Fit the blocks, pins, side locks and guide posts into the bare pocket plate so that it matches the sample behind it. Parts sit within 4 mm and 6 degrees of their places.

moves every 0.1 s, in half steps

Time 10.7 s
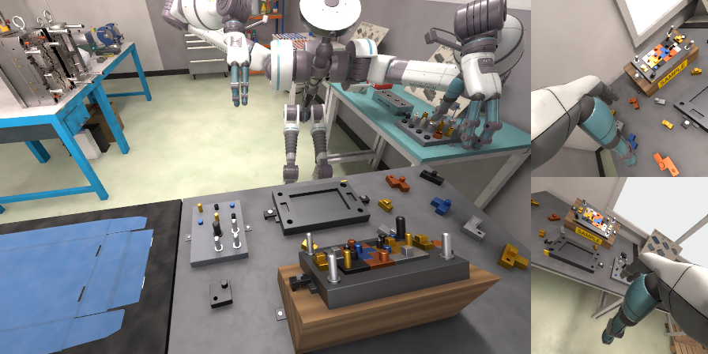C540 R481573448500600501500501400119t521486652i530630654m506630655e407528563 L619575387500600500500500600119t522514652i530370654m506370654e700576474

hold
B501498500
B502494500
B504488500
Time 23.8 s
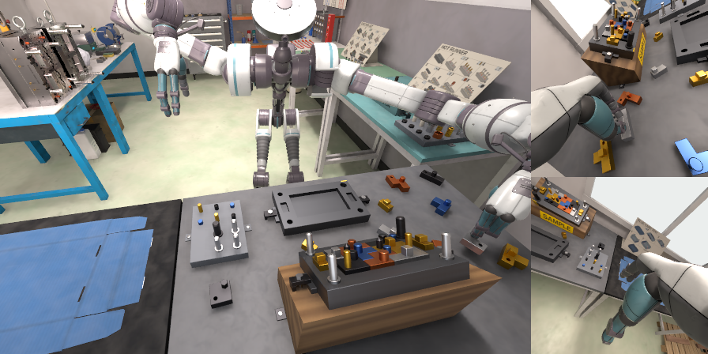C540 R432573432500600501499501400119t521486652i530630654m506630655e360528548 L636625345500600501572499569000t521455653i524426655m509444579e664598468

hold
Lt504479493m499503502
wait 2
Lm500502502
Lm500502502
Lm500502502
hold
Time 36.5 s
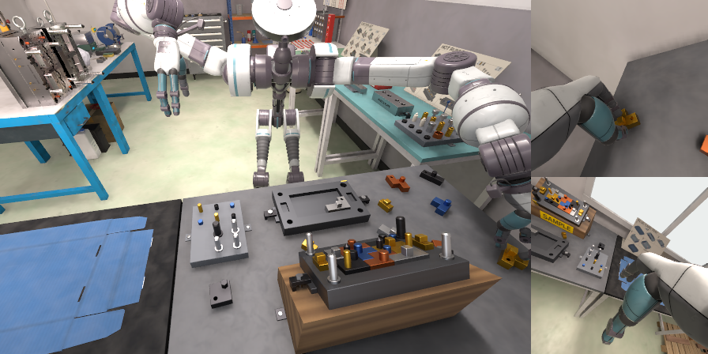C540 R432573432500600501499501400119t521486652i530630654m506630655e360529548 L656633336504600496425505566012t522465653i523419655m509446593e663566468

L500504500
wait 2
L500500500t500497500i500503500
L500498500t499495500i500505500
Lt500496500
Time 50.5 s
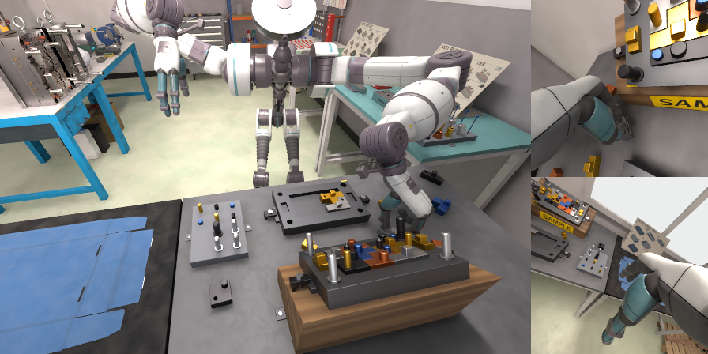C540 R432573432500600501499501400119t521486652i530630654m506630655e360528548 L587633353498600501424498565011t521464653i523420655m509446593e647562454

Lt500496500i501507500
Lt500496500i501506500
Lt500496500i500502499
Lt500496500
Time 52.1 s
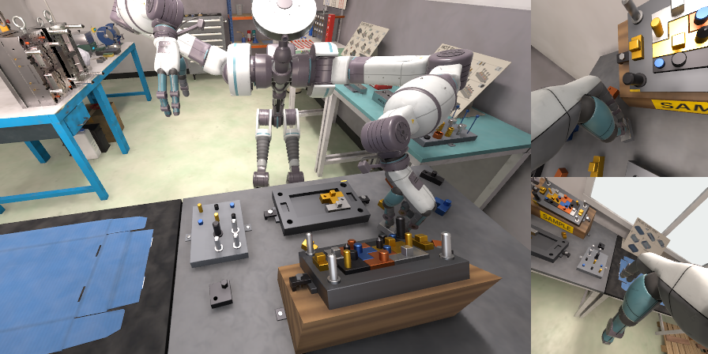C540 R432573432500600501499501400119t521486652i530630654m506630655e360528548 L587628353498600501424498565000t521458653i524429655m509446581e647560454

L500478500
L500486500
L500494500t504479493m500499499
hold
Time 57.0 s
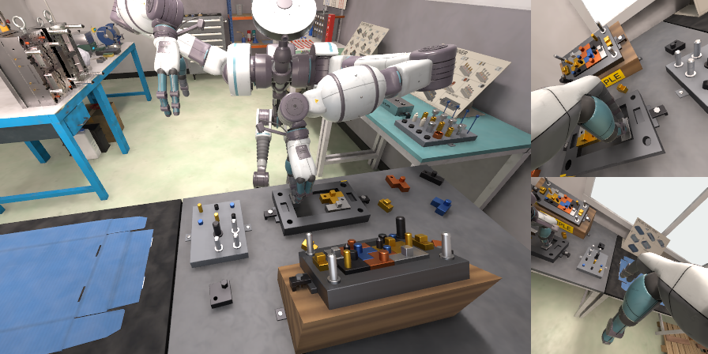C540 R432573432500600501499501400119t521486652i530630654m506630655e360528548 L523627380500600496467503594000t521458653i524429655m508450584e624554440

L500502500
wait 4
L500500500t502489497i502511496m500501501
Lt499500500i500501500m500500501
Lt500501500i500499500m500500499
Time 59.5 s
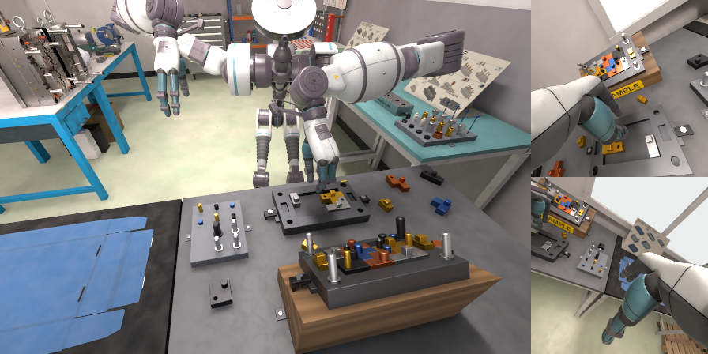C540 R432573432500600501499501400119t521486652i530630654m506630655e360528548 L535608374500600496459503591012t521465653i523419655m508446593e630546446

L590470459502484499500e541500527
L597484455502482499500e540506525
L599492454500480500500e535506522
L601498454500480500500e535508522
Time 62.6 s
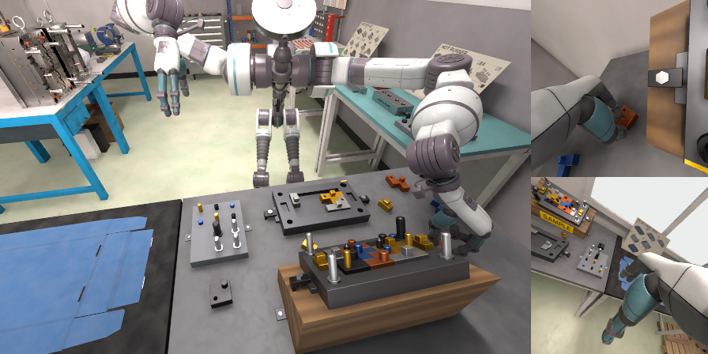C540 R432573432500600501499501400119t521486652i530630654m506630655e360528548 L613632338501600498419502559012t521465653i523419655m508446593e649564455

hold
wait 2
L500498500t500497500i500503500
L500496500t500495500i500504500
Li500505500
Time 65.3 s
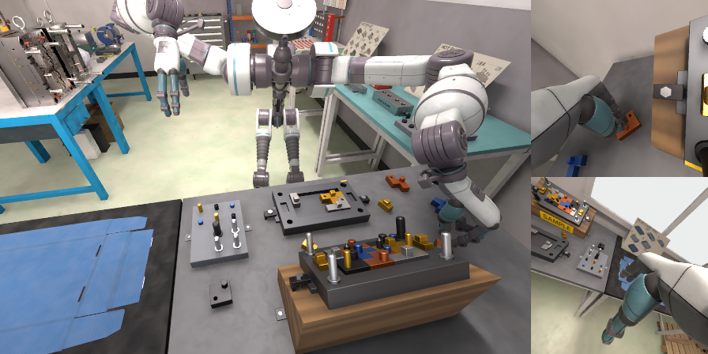C540 R432573432500600501499501400119t521486652i530630654m506630655e360528548 L613624338501600498419502559000t521452653i525432655m509446591e649561455

Lt500498500i500503500m499505499
Lt500498500m499505499
Lt500498500m499505499
Lm500505499
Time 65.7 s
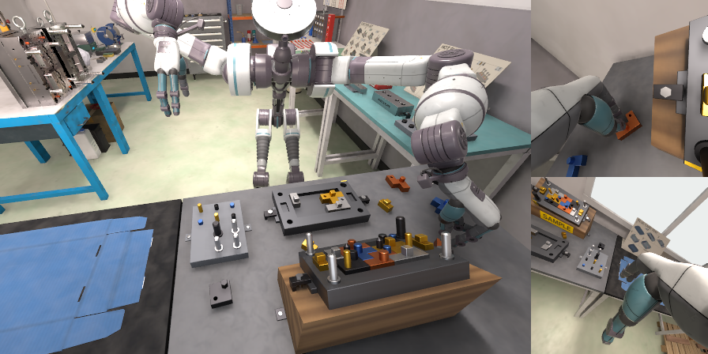C540 R432573432500600501499501400119t521486652i530630654m506630655e360528548 L613624338501600498419502559000t521451654i525433655m508451591e649561455

Lm500505499
hold
Lm500501500
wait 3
L501502502500506500500t501502500i500498500m500491503
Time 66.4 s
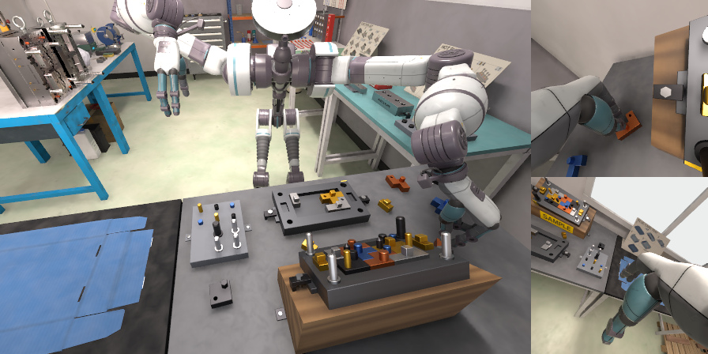C540 R432573432500600501499501400119t521486652i530630654m506630655e360528548 L613624338501600498419502559000t521451654i525433655m508455590e649561455

L503504501500514500500t500505500i499494500
L503506503500520500500t500509500i499491500m501493502
L504508505501524502500t500511500i499489500
L504508505501526502500t500509500i499491500e525504523
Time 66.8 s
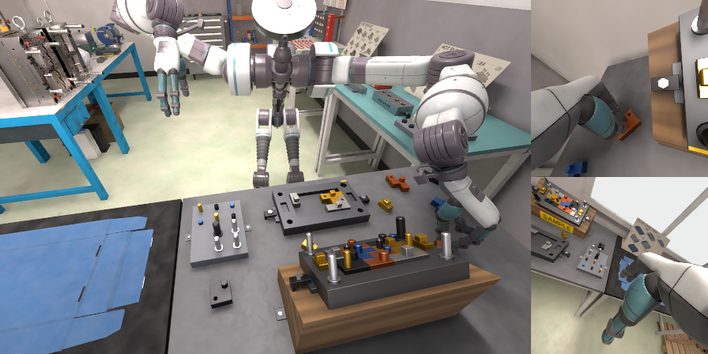C540 R432573432500600501499501400119t521486652i530630654m506630655e360528548 L614625339501600499427502569003t521459654i524425655m509446593e653562458

L503508503498526501500e522502520
L503506503498522501500
L503504503500516500500
L501504502500508500500
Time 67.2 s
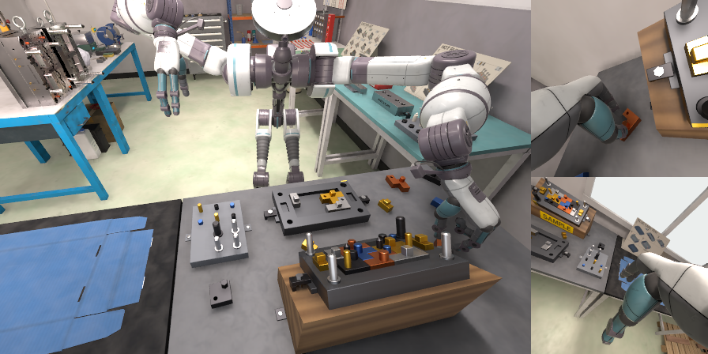C540 R432573432500600501499501400119t521486652i530630654m506630655e360528548 L614627340501600498439502579011t521464654i523420655m509446593e656563462

L500502500500504500500
L500500500
hold
hold
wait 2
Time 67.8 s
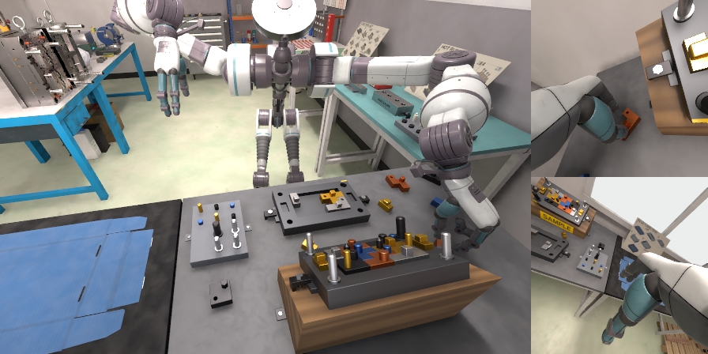C540 R432573432500600501499501400119t521486652i530630654m506630655e360528548 L614627340501600498441502580011t521464654i523420655m509446593e657563462

L500510500
L500518500
L500522500
L500520500
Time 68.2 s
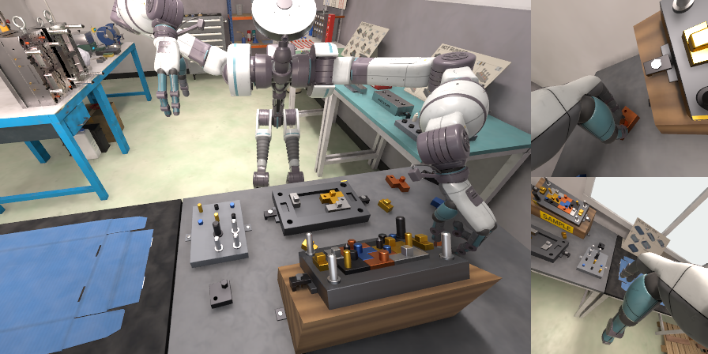C540 R432573432500600501499501400119t521486652i530630654m506630655e360528548 L614630340501600498441502580011t521464654i523420655m509446593e657565462

L500516500
L500510500
L500504500
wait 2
Lt500496500i500503500
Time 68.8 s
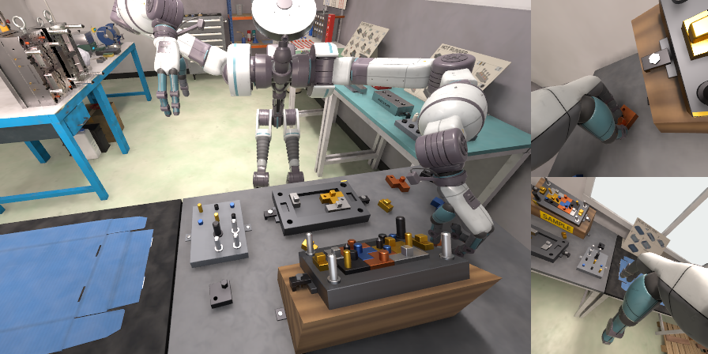C540 R432573432500600501499501400119t521486652i530630654m506630655e360528548 L614632340501600498441502580011t521464654i523420655m509446593e657566462

Lt501493500i501507500
hold
Lt500494500i501507500
Lt500494499i500502499
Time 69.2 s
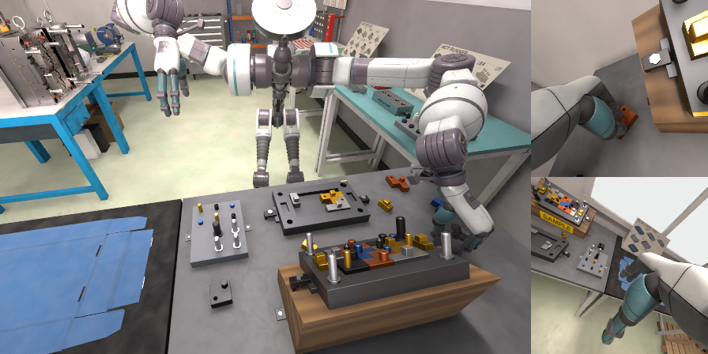C540 R432573432500600501499501400119t521486652i530630654m506630655e360528548 L614632340501600498441502580002t522457654i524425656m509446593e657566462

Lt499499499i500504499
Lt501492497i502511496m500500498
Lt501484494i503520493m500500496
Lt502477492i504524491
Lm500500496
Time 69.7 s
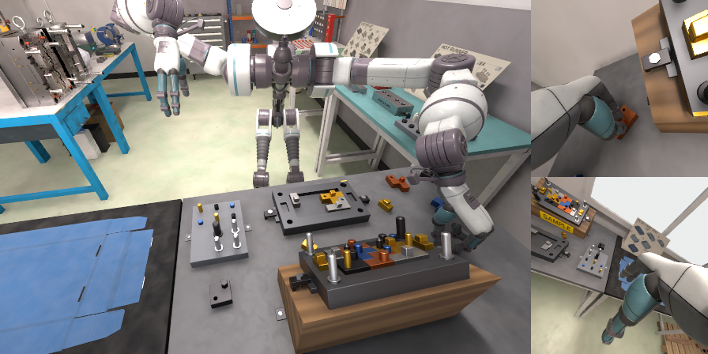C540 R432573432500600501499501400119t521486652i530630654m506630655e360528548 L614632340501600498441502580000t521456653i524427655m509446589e657566462

Lm500500496
L500500500t503478492m500500496
Lm500500496
L500496500
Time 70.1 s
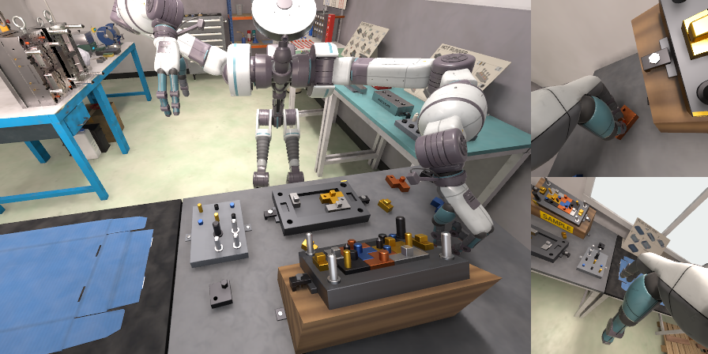C540 R432573432500600501499501400119t521486652i530630654m506630655e360528548 L614632340501600498441502580000t521456653i524428655m509446585e657566462

L500492500m500500496
L500482500
L500474500e499482504
L500468500m500499498
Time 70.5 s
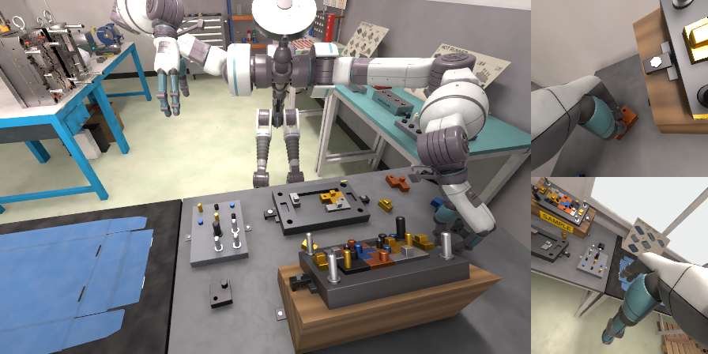C540 R432573432500600501499501400119t521486652i530630654m506630655e360528548 L614630340501600498441502580000t521456653i524427655m509446581e657564462

L498466501
L499476503
L500484500
L500492500
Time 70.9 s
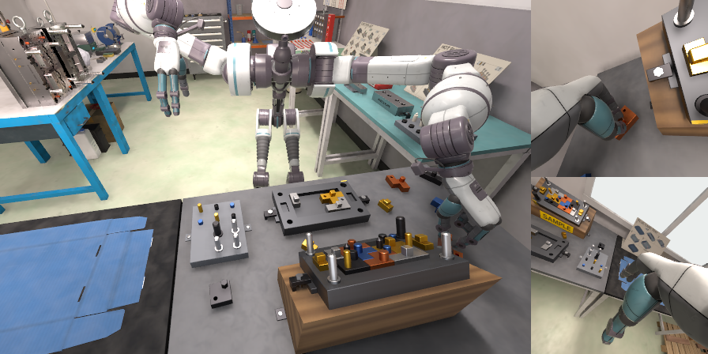C540 R432573432500600501499501400119t521486652i530630654m506630655e360528548 L614625340501600498441502580000t521456653i524427655m509445579e657562463

L500494500
hold
hold
L500496500498500501500m499502502
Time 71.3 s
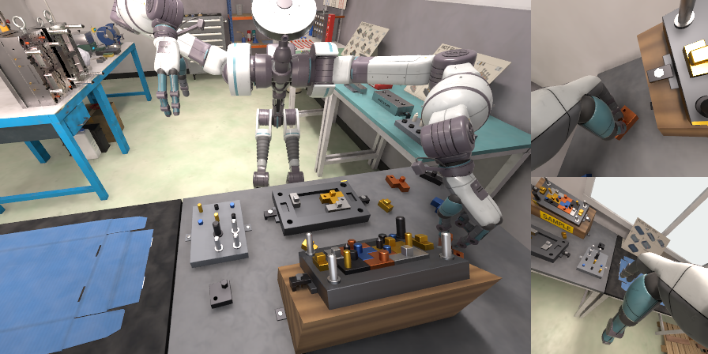C540 R432573432500600501499501400119t521486652i530630654m506630655e360528548 L614625340501600498441502580000t521456653i524427655m509445579e657562463

hold
Lm499502502
Lm499502502
Lm500503502
hold
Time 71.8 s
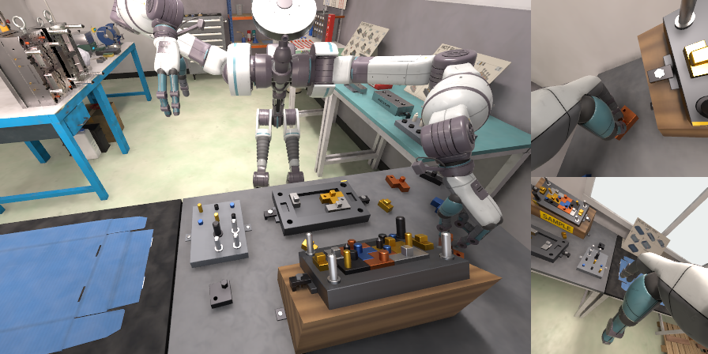C540 R432573432500600501499501400119t521486652i530630654m506630655e360528548 L614625339501600498441502580000t521456653i524427655m508449583e657562463

hold
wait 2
L497482503
L491464505500502500500
L479450513500506500500
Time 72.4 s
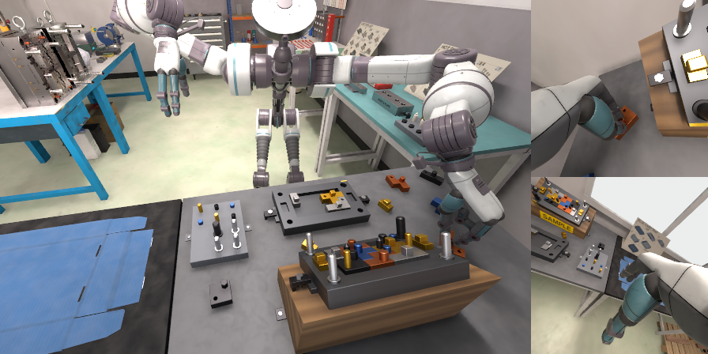C540 R432573432500600501499501400119t521486652i530630654m506630655e360528548 L613620340501600498441502581000t521455653i524427655m508450583e657562463

L465450522500510500500
L449456532498514501500e504478511
L435464539498520501500e507480515
L423476547498524501500e506488511
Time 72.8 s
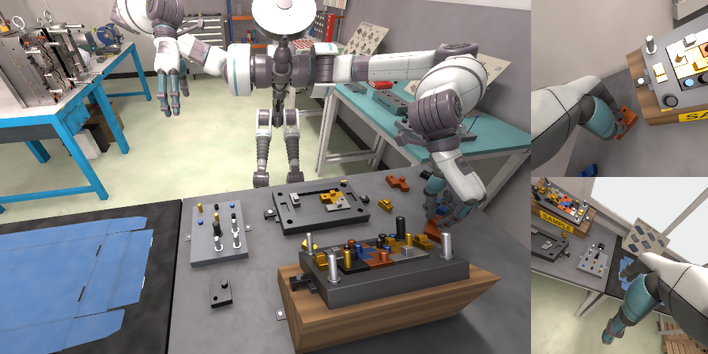C540 R432573432500600501499501400119t521486652i530630654m506630655e360528548 L602612347501600496451503587000t521455653i524427655m508450583e658558466

L414486552498526501500e508492512
L409496556501526502500e504498505
L407494556499528503500e501494504
L407498556499528503500e501494504
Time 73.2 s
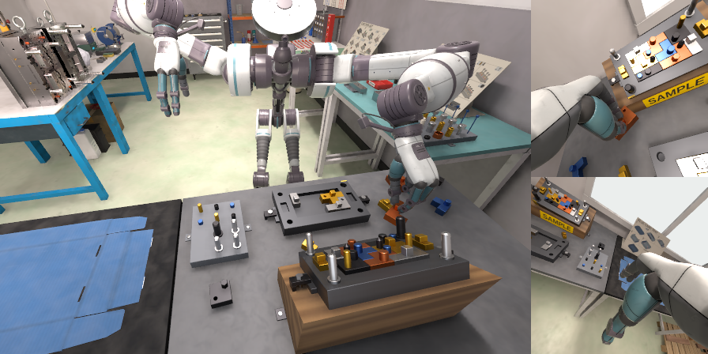C540 R432573432500600501499501400119t521486652i530630654m506630655e360528548 L583612359500600495469505595000t521455653i524427655m508450583e659557467

L408498558499528503500e495494497
L407498556501528502500e494496494
L407496556499528503500e491498491
L407498556499528503500e491496491
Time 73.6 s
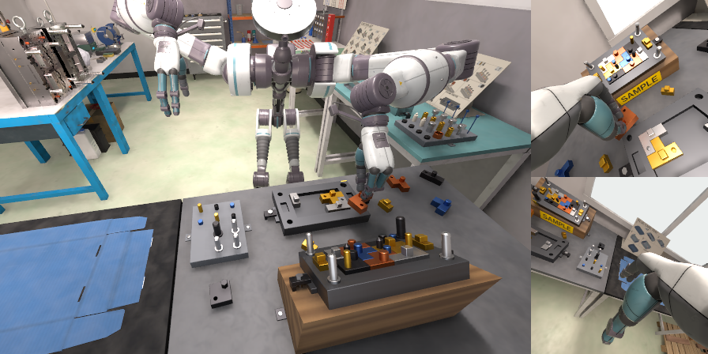C540 R432573432500600501499501400119t521486652i530630654m506630655e360528548 L563612371498600494489506599000t521455653i524427655m508450583e658555466

L407500556499528504500e485496486
L408502554501526504500e482492483
L412506553501526502500e481494481
L419512548499524503500e480502479
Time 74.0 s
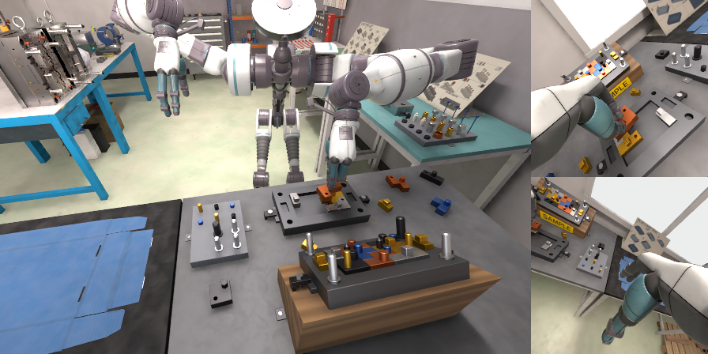C540 R432573432500600501499501400119t521486652i530630654m506630655e360528548 L544613382496600494508506599000t521455653i524427655m508450583e654554462

L430518542499522503500e483506480
L448520532501516502500e486506484
L465518522501510502500e490504489
L479512513501506502500
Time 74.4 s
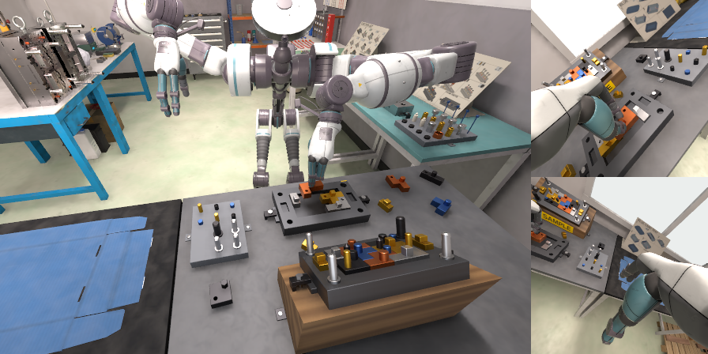C540 R432573432500600501499501400119t521486652i530630654m506630655e360528548 L534617388495600495518506598000t521455653i524427655m508450583e651555459

L490506508501504502500
L497500503
hold
hold
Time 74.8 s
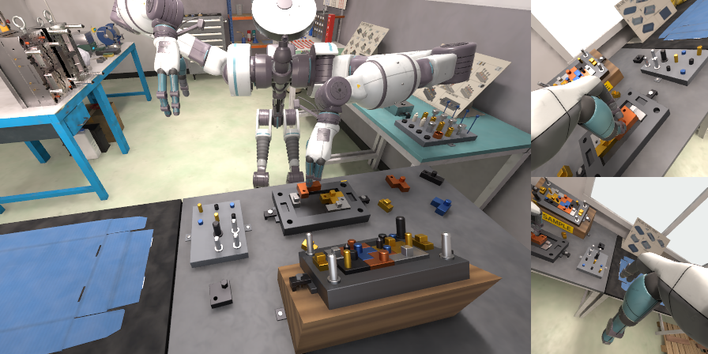C540 R432573432500600501499501400119t521486652i530630654m506630655e360528548 L533618389494600495520506598000t521455653i524427655m508450583e650556458

hold
hold
L504500499499498503500
L505504496499496504500
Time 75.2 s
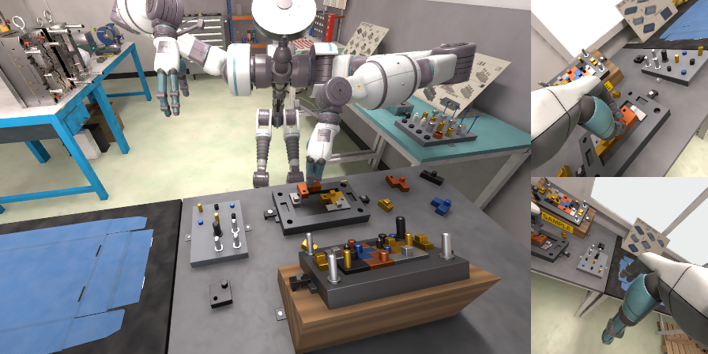C540 R432573432500600501499501400119t521486652i530630654m506630655e360528548 L533618388493600495519507598000t521455653i524427655m508450583e651556458

L506512498
L502516499
L500516500
L498510501
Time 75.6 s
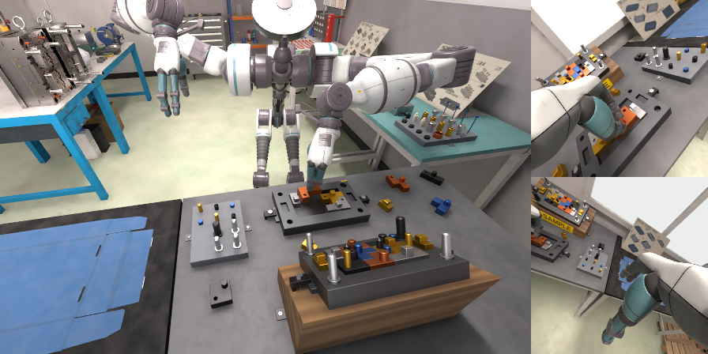C540 R432573432500600501499501400119t521486652i530630654m506630655e360528548 L534622388493600495518506598000t521455653i524427655m508450583e651558458

L498510501
L500512500
L500514500
L501514502
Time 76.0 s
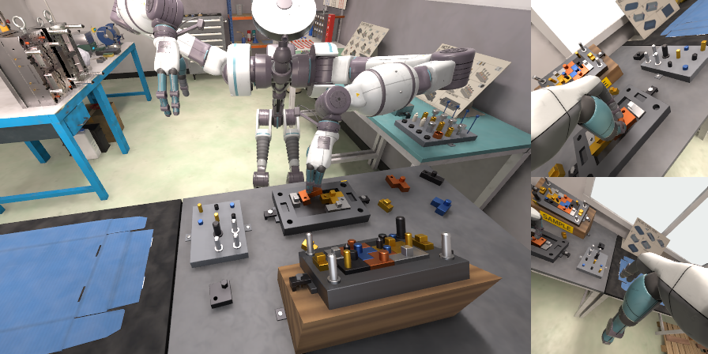C540 R432573432500600501499501400119t521486652i530630654m506630655e360528548 L533624388493600495518506598000t521455653i524427655m508450583e651560458

L501514502501502502500
L501512502e503504501
L501514502500502500500
L500516500
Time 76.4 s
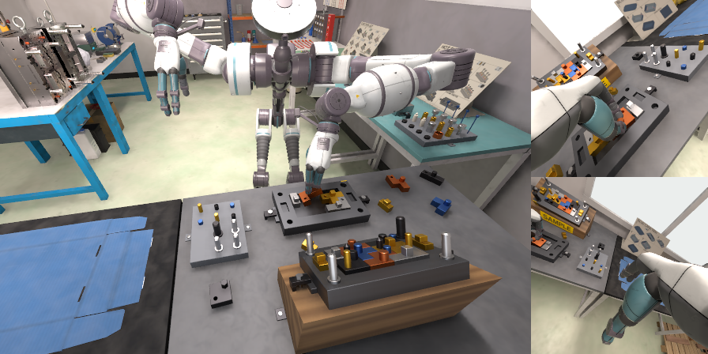C540 R432573432500600501499501400119t521486652i530630654m506630655e360528548 L533625389492600494519507598000t521455653i524427655m508450583e651560458

hold
hold
hold
hold
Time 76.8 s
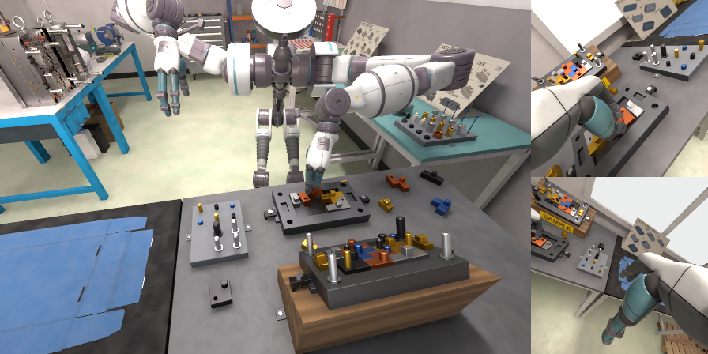C540 R432573432500600501499501400119t521486652i530630654m506630655e360528548 L533625388492600494519507598000t521455653i524427655m508450583e651560458

hold
L502506499
L502496499
L500484500
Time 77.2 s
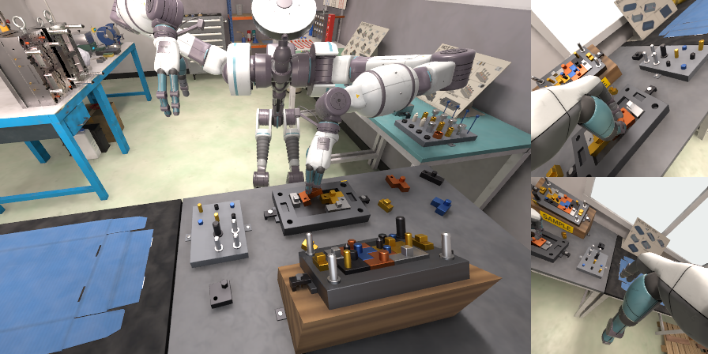C540 R432573432500600501499501400119t521486652i530630654m506630655e360528548 L533625388492600495519507598000t521455653i524427655m508450583e651560458

L500472500e502484506
L501468502e500482506
L501476502e502486506
L500486500
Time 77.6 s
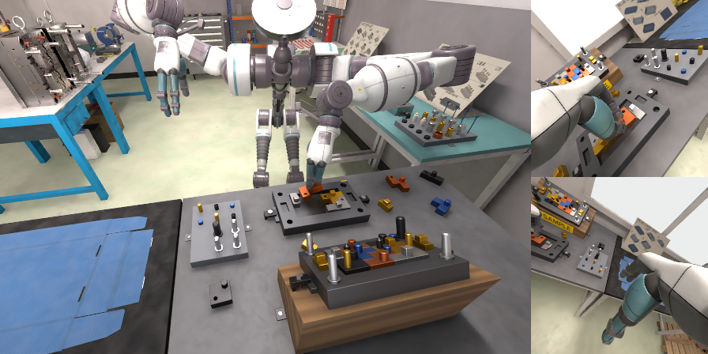C540 R432573432500600501499501400119t521486652i530630654m506630655e360528548 L533620389492600495519507598000t521455653i524427655m508450583e651558459

hold
hold
hold
hold
L503500501503502514500
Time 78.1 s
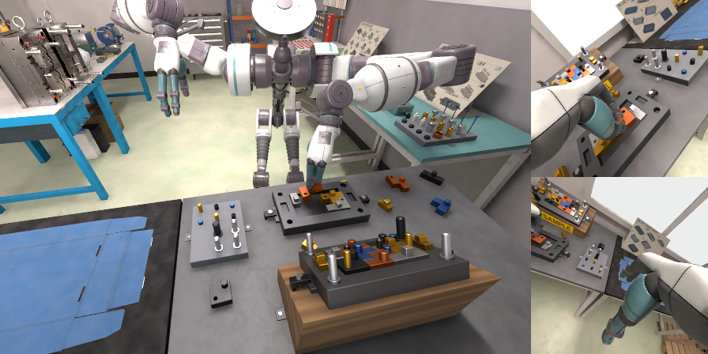C540 R432573432500600501499501400119t521486652i530630654m506630655e360528548 L533620388492600495519506598000t521455653i524427655m508450583e651557459

L506502500503502528500
L512506498505502534500
L511506501504502532500
L506502500503502522500
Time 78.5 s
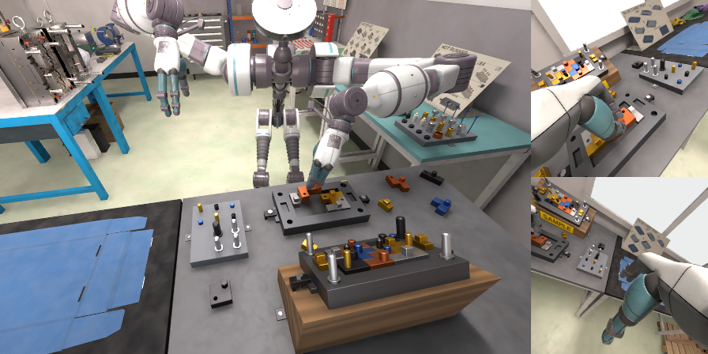C540 R433573432500600501499501400119t521486652i530630654m506630655e360528548 L534621388472596499520507598000t521455653i524427655m508450583e660566465

Le510506511
hold
L498496501
hold
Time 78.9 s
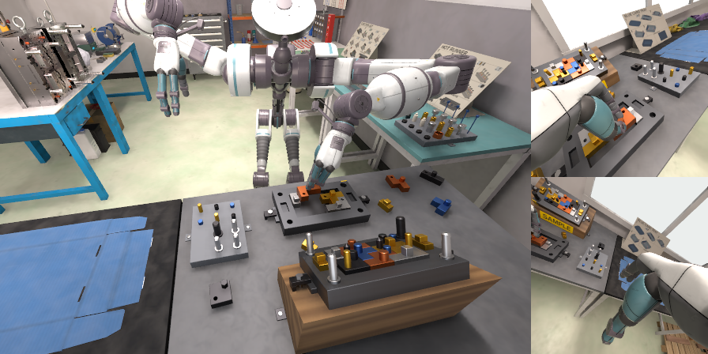C540 R432573432500600501499501400119t521486652i530630654m506630655e360528548 L534621388468595499520507598000t521455653i524427655m508450583e661566466

hold
hold
hold
L504500499501498504500
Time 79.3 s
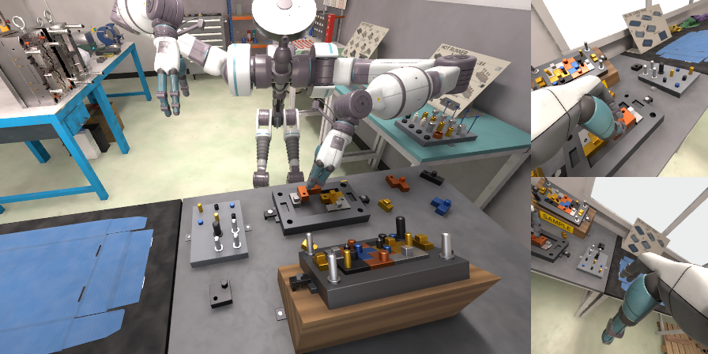C540 R432573432500600501499501400119t521486652i530630654m506630655e360528548 L534621388468595499520507598000t521455653i524427655m508450583e661566466

L506504498502496506500
L506508498
L503508501501498502500
L500506500
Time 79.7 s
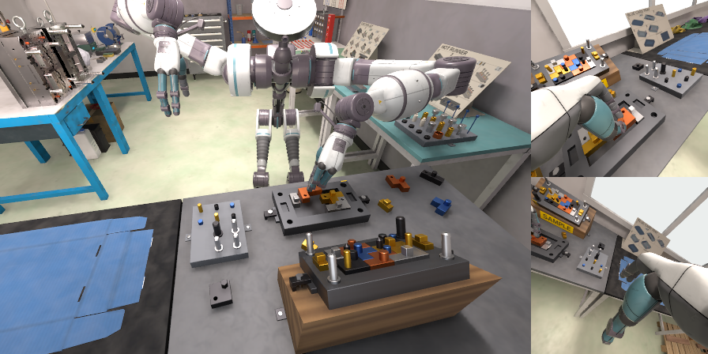C540 R432573432500600501499501400119t521486652i530630654m506630655e360528548 L535623388466594500517507598000t521455653i524427655m508450583e662568467

L498504501
L500504500
hold
hold
